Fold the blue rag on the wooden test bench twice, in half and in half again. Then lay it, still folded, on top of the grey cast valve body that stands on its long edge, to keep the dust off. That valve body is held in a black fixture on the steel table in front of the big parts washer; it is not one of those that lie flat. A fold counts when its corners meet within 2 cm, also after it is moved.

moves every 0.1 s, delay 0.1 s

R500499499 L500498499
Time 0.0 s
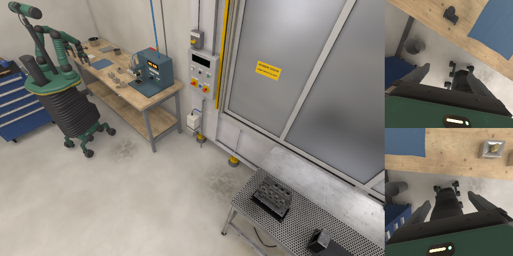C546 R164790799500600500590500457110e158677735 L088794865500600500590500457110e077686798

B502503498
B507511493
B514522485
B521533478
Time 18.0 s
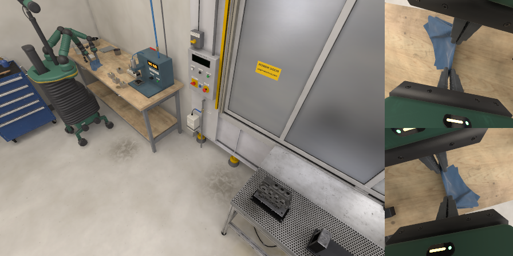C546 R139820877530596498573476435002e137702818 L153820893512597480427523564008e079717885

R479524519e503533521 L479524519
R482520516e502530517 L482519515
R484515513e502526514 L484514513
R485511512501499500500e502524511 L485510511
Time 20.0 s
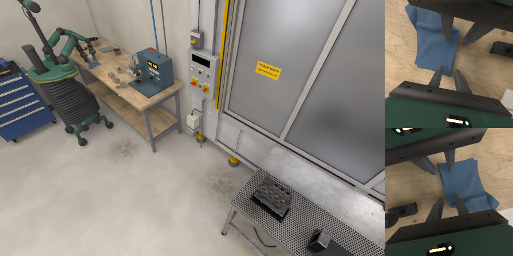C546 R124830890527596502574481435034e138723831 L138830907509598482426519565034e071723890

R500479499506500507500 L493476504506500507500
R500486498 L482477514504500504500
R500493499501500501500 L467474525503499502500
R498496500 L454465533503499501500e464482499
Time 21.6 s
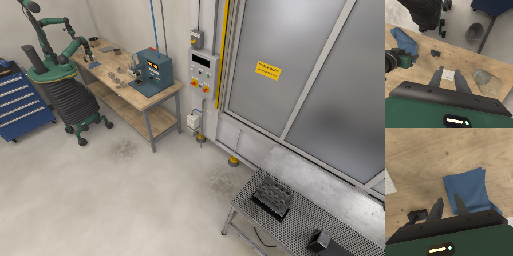C546 R130826899500600500575500434034e153728829 L083770925500600500422500562034e028695869

hold
hold
hold
L500498497
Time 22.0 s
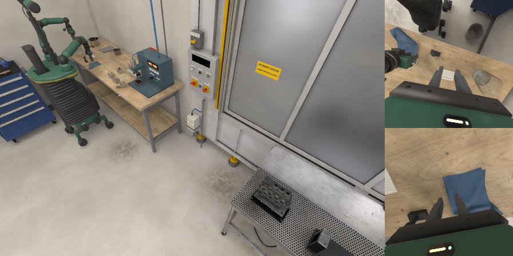C546 R130826899500600500575500434034e153728829 L083770925500600500422500562034e029696869

hold
hold
hold
R503494487500501500512
R508490473500502500500
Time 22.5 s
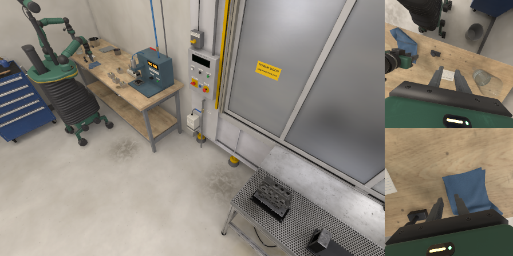C546 R130826898500600500575500434034e153728829 L083770925500600500422500562034e029695869

R513488458500503500500e521470476
R516489447500504500500e523466469
R517492442500505500500e520466466
R518496440499505500500
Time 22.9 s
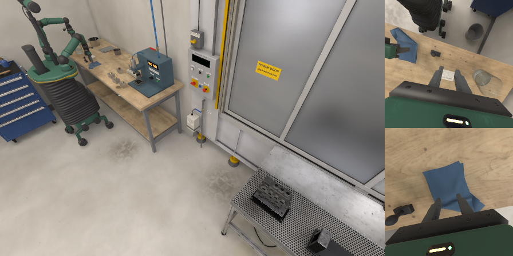C546 R136822881501600501572500430046e160715819 L083770925500600500422500562034e029696869

R517501442499505501500
R516504446499504501500
R512507460499503500500
R507509476499502500500
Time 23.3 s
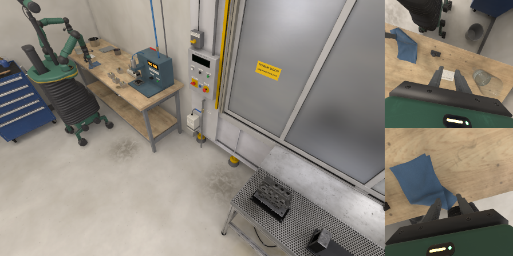C546 R144823858500600501567501426046e165702805 L083769925500600500422500562034e029696869

R502506489
hold
hold
hold
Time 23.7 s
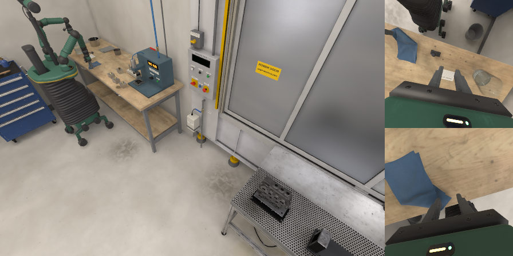C546 R145826854500600500566500425046e166701803 L083770925500600500422500562034e029696869

hold
hold
R501499498
R502499498
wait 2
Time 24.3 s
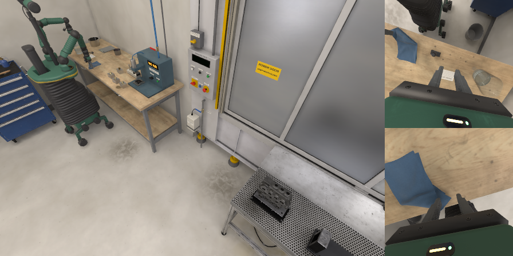C546 R145826854500600500566500425046e166701803 L083770925500600500422500562034e029696869

hold
R505497504501492500494 L514503494500492500506
R510495510501481501500 L530509489499483500500
R516494518501470501500e521516498 L546517483498474501500
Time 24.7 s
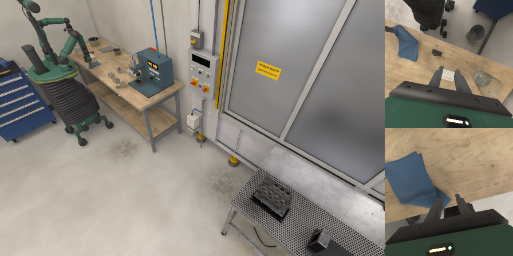C546 R147825855500600501572500431040e167701803 L087771924500600499417500556039e030695870

R519494525502463501500e524522500 L555524480498467501500
R519495528503460501500e522525503 L557532479498464501500
R516496529503459501500e519527506 L554537480498463501500
R513497530503459501500 L550542481498463500500
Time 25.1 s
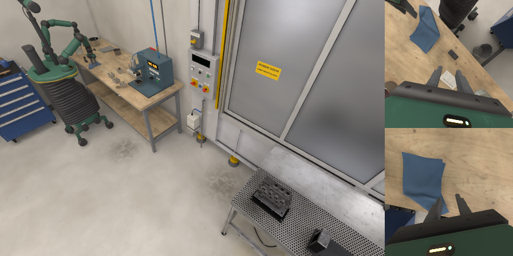C546 R154823867497600503597503477040e176709803 L109783917499600495401500511040e045697875

R511498531503459501500 L546546482499463500500
R510500532503459501500 L542550483499463500500
R508502532503459501500 L539553484498463500500
R505504531503460501500e499535520 L534555485498463500500
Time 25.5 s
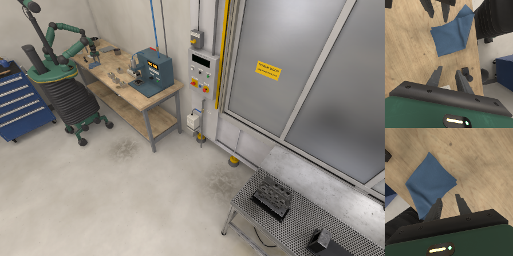C546 R158823880493600503593506537040e181722808 L129804910501600493409498459040e062704881

R501506529503462500500e494533521 L528554487499466500500
R497506521502471500500 L519542490499474500500
R495504512502481500500 L510527493500483499500
R496501504502491500500 L504512496500491499500
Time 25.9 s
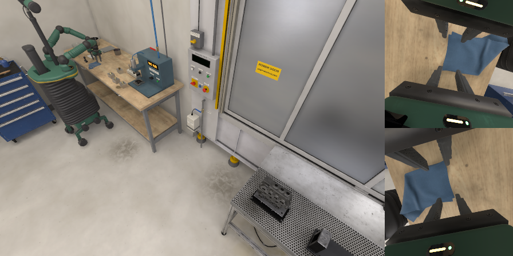C546 R159826891490599501565506576040e178734816 L140824906503600491435495424040e075715885

R498499500
hold
hold
hold
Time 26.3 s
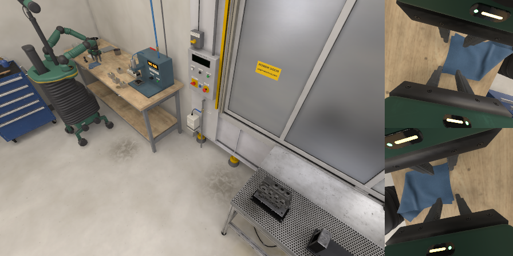C546 R158827892490599502561505579040e178736817 L140826905504599491439495421040e076716885

hold
L499499500
R499498499
hold
hold
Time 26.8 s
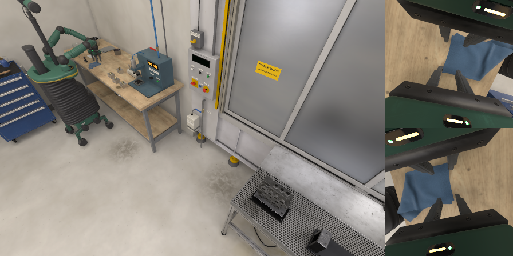C546 R158827892490599502562505579040e178735817 L140827906504599491439496421040e076716885

hold
R501502501
R502506503
R502513503
R501517501
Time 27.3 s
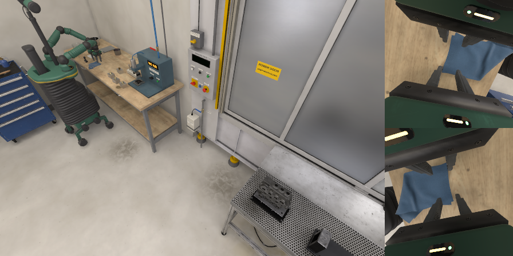C546 R158828893490599502562505579040e177737818 L140827906504599491439496421040e076716885

R501514500
R500509498
hold
hold
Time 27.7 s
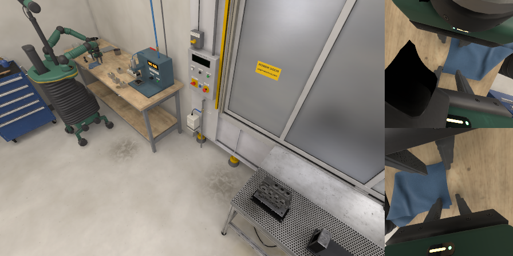C546 R159834894490599502562505579040e177740819 L140827906504599491439496421040e076716885

R500500499
hold
hold
R500500497 L501501501
R500500495 L503503503
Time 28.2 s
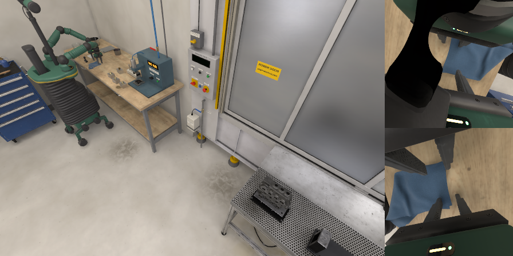C546 R158834894490599502562505579040e177740819 L140827906504599491439496421040e076716885

R501500493 L504505503
R501500491 L504505503
R501500491 L503505502
R501500492 L502505502
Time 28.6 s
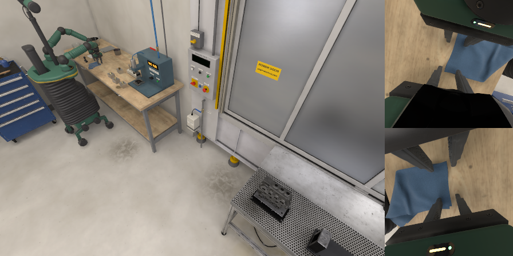C546 R159834892490599502562504579040e178739818 L142829908504599491439495421040e078719886

L501506500
L501506499
L500506499
R501500497 L500505499
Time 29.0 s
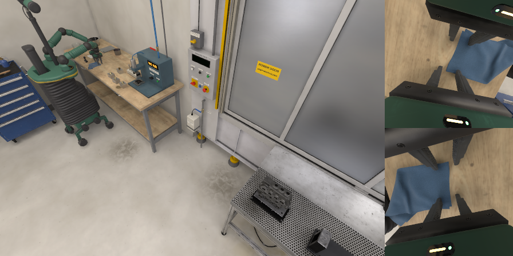C546 R159834891490599502562504579040e179738817 L142832908504599491439495421040e079721887

L500504499
L500502499
hold
hold
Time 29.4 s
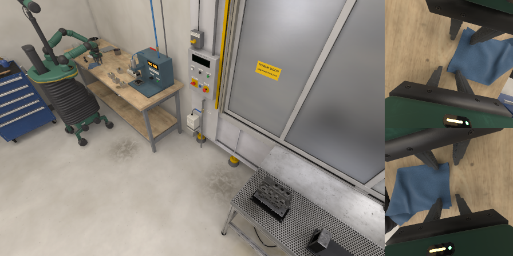C546 R159834890490599502562504579040e179738817 L142834908504599491439496421040e079723887

R499500496500500500460 L499500496500500500460
R497500494 L497500494
R496500493 L496499493
R497500495 L496499494
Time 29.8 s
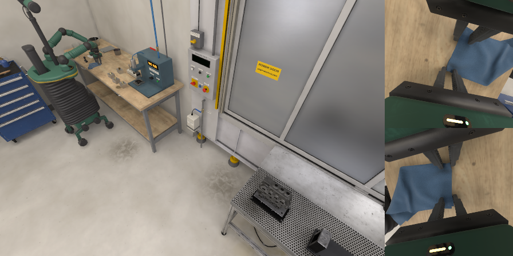C546 R158834889490599502562505579020e179738816 L141835907505600491439496421012e079722887

R498501496 L497499496e498502502
R498501495e502504499 L497499496e498502503
R497501495 L497499496
R497501494 L497499496
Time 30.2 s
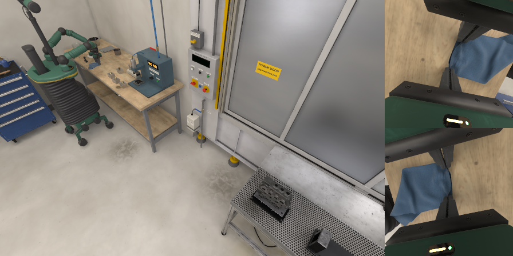C546 R157834888490599502562504579003e180737815 L140835906505599491439496421002e078721887

R498501495 L498499496
R498501496 L498499497
hold
R499500498 L499498499
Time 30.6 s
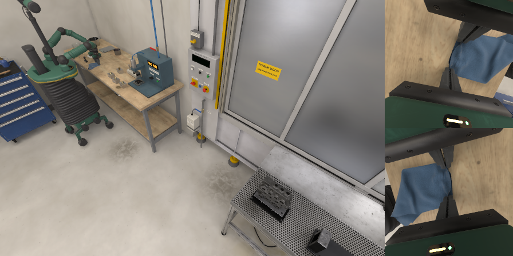C546 R156834887490599502562504579003e181737815 L139835905505599491439496421002e077720887

R500496498 L499494499
R499491498 L500489499
R498484497 L499483498
R498479496 L498479497
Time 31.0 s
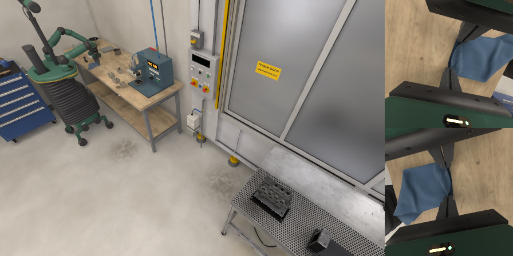C546 R156832887490599502562505579003e181736814 L139832905504599491439495421002e077719887

R498478496 L497479496
R497482496 L497482496
R498489497 L498489497
hold
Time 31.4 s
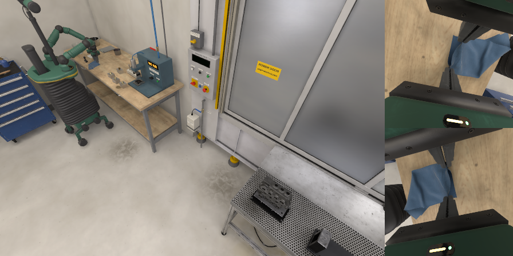C546 R155825886490599502561504579003e181730812 L138824903505600491439496421002e074714885

hold
hold
hold
R499503497499500499500 L500502498
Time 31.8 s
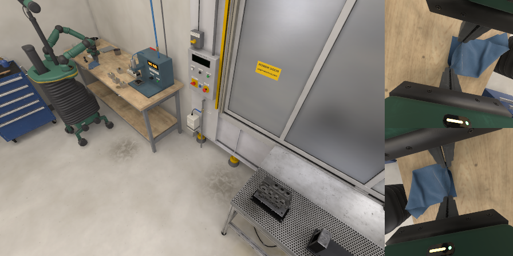C546 R155824886490599502562505579003e181730812 L138824904504599491439495421002e074713884

R499507496497499499500 L501507497499500499500
R499512495495499499500 L501512497499500498500
R499514495495500498500 L501514497498500497500
R499512495496500498500e496512508 L501511497
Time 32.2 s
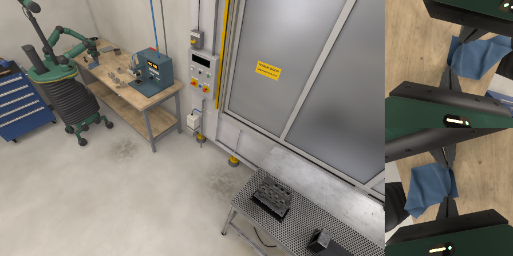C546 R155828884491600497561508579003e179732814 L139828903506599490439495421002e074715886

R499507496 L500507497499500498500
R499503497499500500500 L500502498
hold
hold
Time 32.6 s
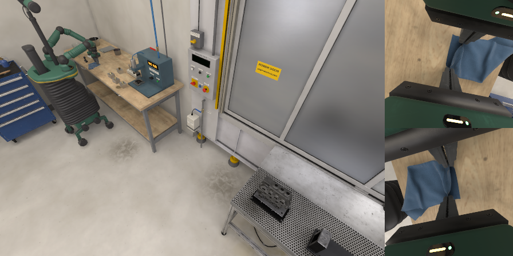C546 R155832883492600494561510579003e178735816 L139831902509599488438496421002e074718887

hold
R499499500 L499499500
R499501501500500499500 L498500501
R498502502499500499500 L498500502
R497503503 L497500502
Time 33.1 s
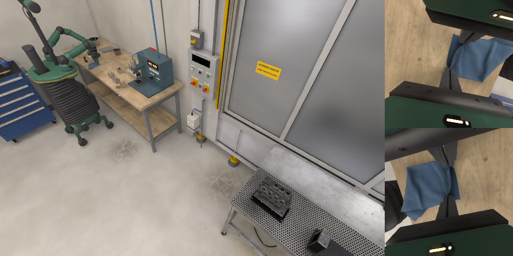C546 R155832884493600493561510579003e177736817 L139832903508599488438496421002e074718887

R498502502 L497500501
R499501501500500499500
hold
L500498499
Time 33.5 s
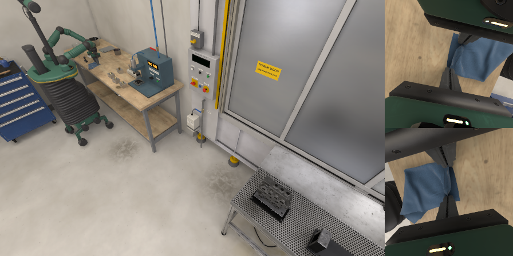C546 R154834885494600492561510578003e176737819 L138832904509599488438496421002e073718888

hold
hold
R501499500500500500539 L500499499
R502499502
R504498505
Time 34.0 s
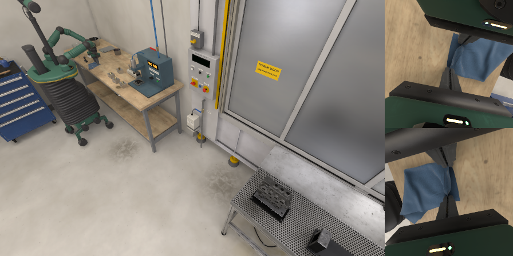C546 R154834885494600492561510578003e175737819 L138832904508599488438496421002e073718888

R507497507
R506497506
R504498503
R502500501
